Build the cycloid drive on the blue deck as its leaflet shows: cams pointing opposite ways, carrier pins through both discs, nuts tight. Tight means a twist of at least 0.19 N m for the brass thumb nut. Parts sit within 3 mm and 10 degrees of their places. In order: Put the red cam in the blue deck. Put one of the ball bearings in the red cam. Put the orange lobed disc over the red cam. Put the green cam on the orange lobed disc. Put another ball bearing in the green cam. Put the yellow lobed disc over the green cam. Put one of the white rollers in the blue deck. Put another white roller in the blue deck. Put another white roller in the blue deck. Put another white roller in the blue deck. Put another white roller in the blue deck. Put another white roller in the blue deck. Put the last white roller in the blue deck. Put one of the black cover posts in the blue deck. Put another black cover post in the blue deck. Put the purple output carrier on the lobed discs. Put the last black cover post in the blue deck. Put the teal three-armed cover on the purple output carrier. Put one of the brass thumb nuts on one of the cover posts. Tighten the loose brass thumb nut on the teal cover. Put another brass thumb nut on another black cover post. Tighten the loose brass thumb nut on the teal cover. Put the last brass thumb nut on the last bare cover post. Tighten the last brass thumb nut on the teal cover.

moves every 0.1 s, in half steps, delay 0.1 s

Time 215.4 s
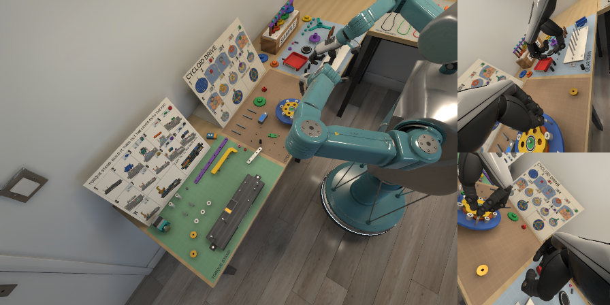C561 R578698467500600500404500529010t517529606i517565608m506544574e658656506 L557700428502600501533500406002t515464625i524449626m506445626e534641338

L500506500
L500508500
L500510500
L500510500
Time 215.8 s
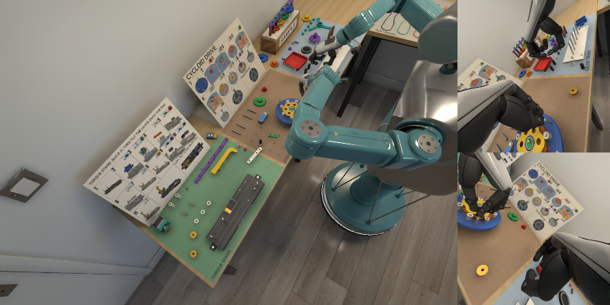C561 R578698466500600500404500529010t517529606i517565608m506544574e658656506 L557701428502600501533500406002t515464625i524449626m506445626e533642339

L500512500
L500512500
L500512500
L500510500
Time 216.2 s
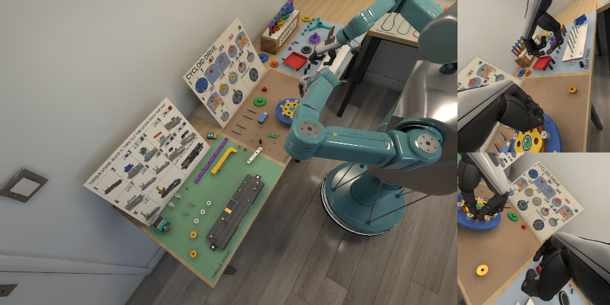C561 R578698466500600500404500529010t517529606i517565608m506544574e658656506 L557704428502600501533500406002t515464625i524449626m506445626e533644339

L500510500
L500512500
L500512500
L500510500
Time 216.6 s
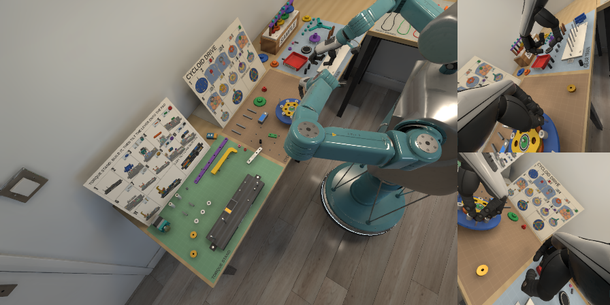C561 R578698466500600500404500529010t517529606i517565608m506544574e658656506 L557706428502600501533500406002t515464625i524449626m506445626e533645339

L500510500t500492498
L500512500
L500512500
L500512500
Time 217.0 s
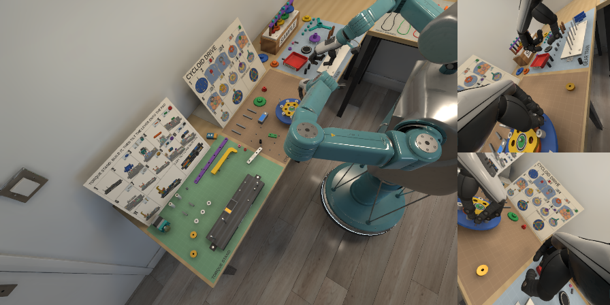C561 R578698466500600500404500529010t517529606i517565608m506544574e658656506 L557708428502600501533500406002t514464625i523450626m506445626e533647340

L500510500
L500510500
L500510500
hold
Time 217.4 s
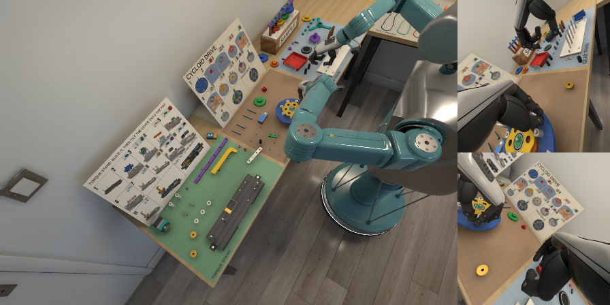C561 R578698466500600500404500529010t517529606i517565608m506544574e658656506 L557711428502600501533500406002t514464625i523450626m506445626e533648340

hold
hold
L500492500
L500486500e502484500
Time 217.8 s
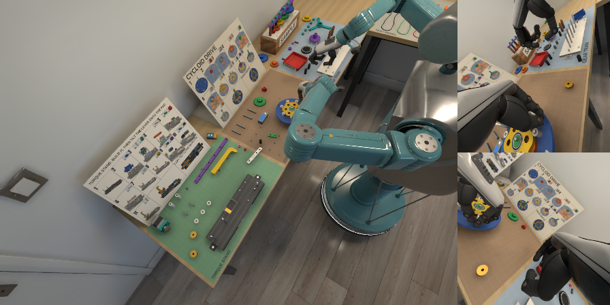C561 R578698466500600500404500529010t517529606i517565608m506544574e658656506 L557711428502600501533500406002t514464625i523450626m506445626e533648340

L500482500
L500480500
L500478500
L500478500
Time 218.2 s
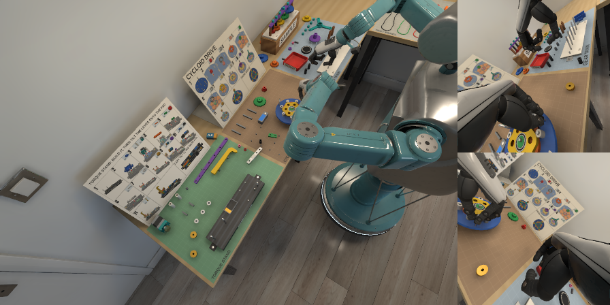C561 R578698466500600500404500529010t517529606i517565608m506544574e658656506 L557707428502600501533500406002t514464625i523450626m506445626e533645339

L500478500
L500478500
L500480500
L500480500
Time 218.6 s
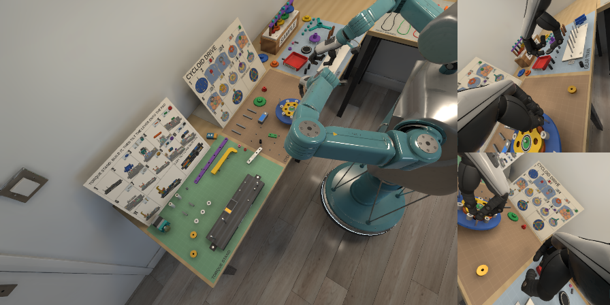C561 R578698466500600500404500529010t517529606i517565608m506544574e658656506 L557703428502600501533500406002t514464625i523450626m506445626e533642339

L500480500
L500484500
L500490500
hold
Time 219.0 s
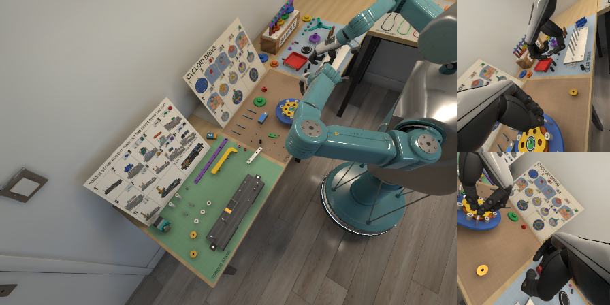C561 R578698466500600500404500529010t517529606i517565608m506544574e658656506 L558699428502600501533500406002t514464625i523450626m506445626e534641338

hold
hold
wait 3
L498502502490500497500
L495502509471500492500
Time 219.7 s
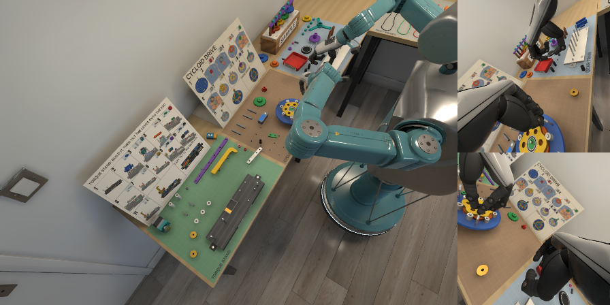C561 R578698466500600500404500529010t517529606i517565608m506544574e658656506 L557699428503600498534498406002t514464625i523450626m506445626e534640339

L498502512467500493500
L501504508481500495500
L500506500494500499500t502491497i500499500
L500506498
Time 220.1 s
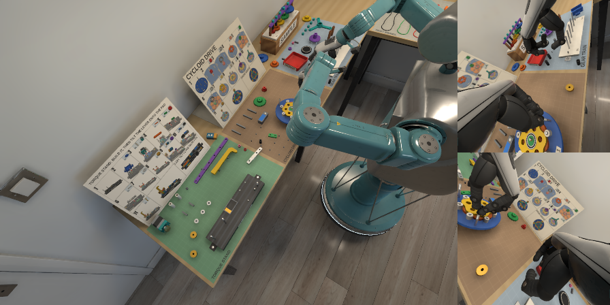C561 R578698466500600500404500529010t517529606i517565608m506544574e658656506 L557700429507598483533482407002t514464625i523450626m506445626e535638347

L500504500
L500504500
hold
L500504500
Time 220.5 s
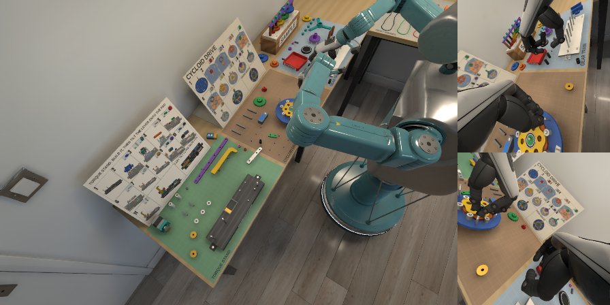C561 R578698466500600500404500529010t517529606i517565608m506544574e658656506 L557700429506598483533482407002t515464625i523450626m506445626e535639347

L500506500e500498498
L500510500e500498500
L500510500
L500512500t501492498
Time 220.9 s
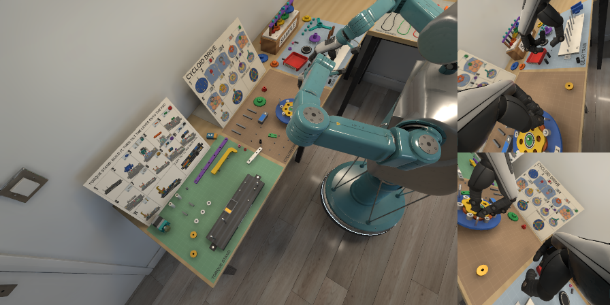C561 R578698466500600500404500529010t517529606i517565608m506544574e658657506 L557702429506598483533482407002t515464625i523450626m506444626e535639347

L500510500
L500498500
hold
hold
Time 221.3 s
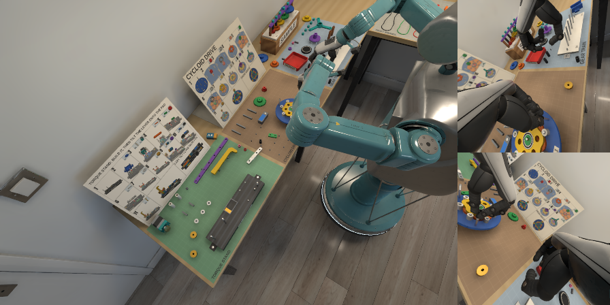C561 R578698467500600500404500529010t517529606i517565608m506544574e658656506 L557702429506598483533482407002t515464625i523450626m506445626e535639347

hold
hold
hold
L500500498
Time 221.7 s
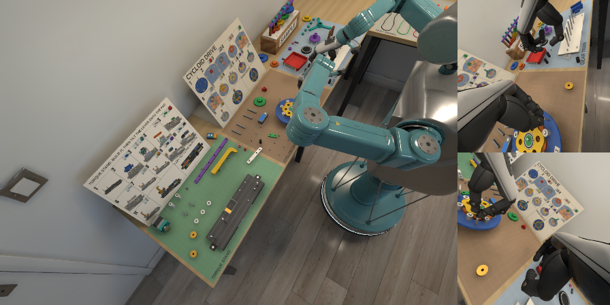C561 R578698467500600500404500529010t517529606i517565608m506544574e658656506 L557702429506598483533482407002t515464625i523450626m506445626e535639347

hold
L500502500
L500506500
L500510500
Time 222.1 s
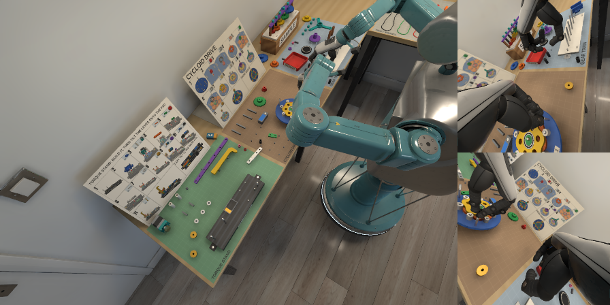C561 R578698466500600500404500529010t517529606i517565608m506544574e658656506 L557702429506598483533482407002t515464625i523450626m506445626e535639347

L500512500
L500512500
L500512500
L498512500t501490497
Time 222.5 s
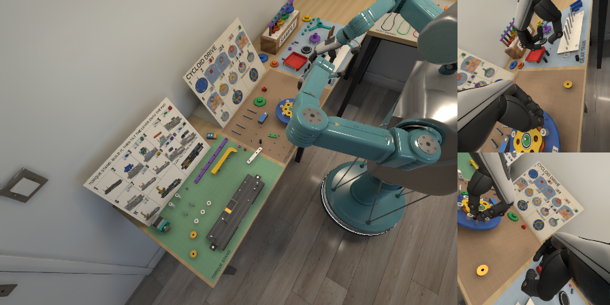C561 R578698466500600500404500529010t517529606i517565608m506544574e658656506 L557704429506598483533482407002t515465625i523450625m506445625e535640347

L500500500t501489497m500504498
Li501498500
hold
hold
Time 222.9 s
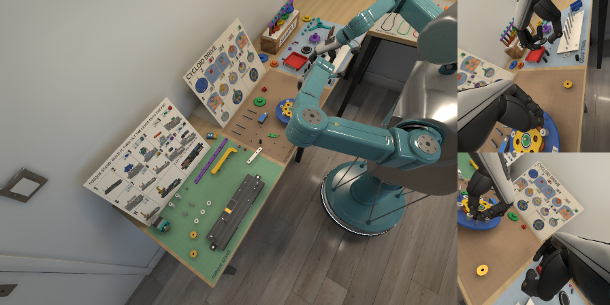C561 R578698466500600500404500529010t517529606i517565608m506544574e658656506 L557704429506598483533482407002t515464625i524450625m506445625e535640347

hold
hold
L498500500
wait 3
L500502500
hold
L500502502
hold
L500502500
hold
hold
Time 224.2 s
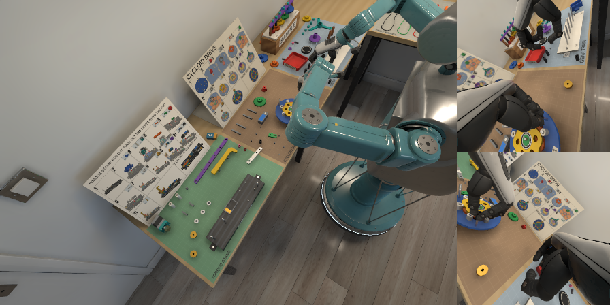C561 R578698466500600500404500529010t517529606i517565608m506544574e658656506 L557704429506598483533482407002t515464625i524450625m506445625e535640347

L498502500
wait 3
L498502498
L500502498
L502502500
L502502502
L500502502
hold
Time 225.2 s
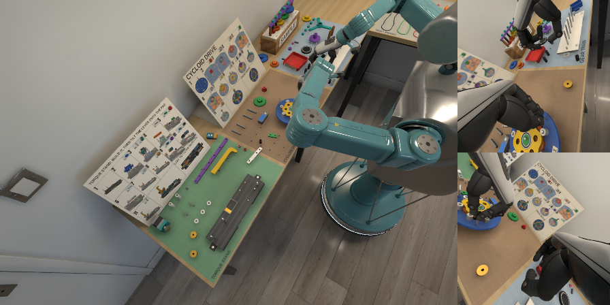C561 R578698466500600500404500529010t517529606i517565608m506544574e658656506 L557704429506598483533482407002t515464625i524450626m506445625e535640347

L498502502
hold
hold
L500502500
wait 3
L498502500
L496502501
hold
L498502498
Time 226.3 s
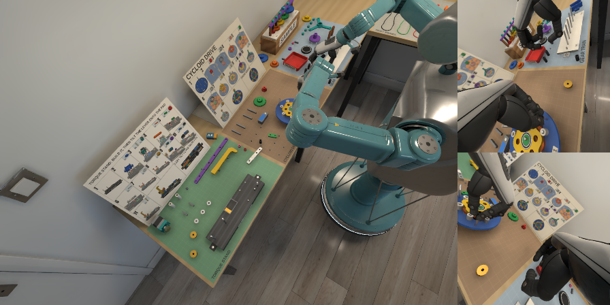C561 R578698466500600500404500529010t517529606i517565608m506544574e658656506 L557704429506598483533482407002t515464625i524450626m506445625e535640347

L500502498
hold
L502502500
hold
L502502502
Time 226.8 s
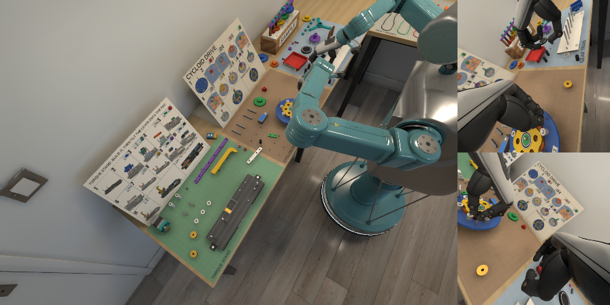C561 R578698466500600500404500529010t517529606i517565608m506544574e658656506 L557704429506598483533482407002t515464625i524450626m506445625e535640347

L503502504
L501502504
hold
L498502502
L496502503
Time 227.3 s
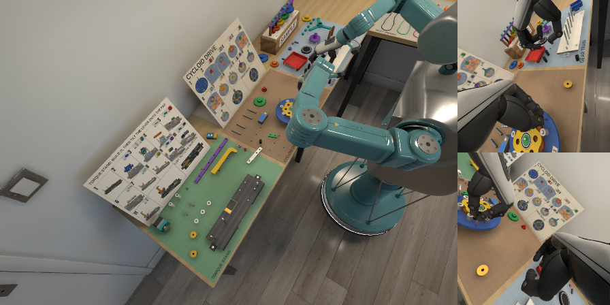C561 R578698466500600500404500529010t517529606i517565608m506544574e658656506 L557704429506598483533482407002t515464625i524450625m506445625e535640347

L498502500
hold
hold
Lt501492498m500502499
